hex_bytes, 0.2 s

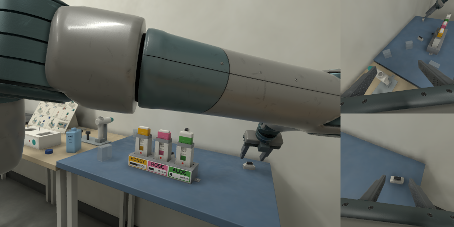R 381 283 793, 10 74 66, 99 0 -15, 72. L -418 94 1005, 74 65 18, 23 0 -97, 128. Base. Camera 1130, 1 14 99, 100 -7 0

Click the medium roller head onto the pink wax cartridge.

7CB80990C8008008007028008037FB800800800000800800800
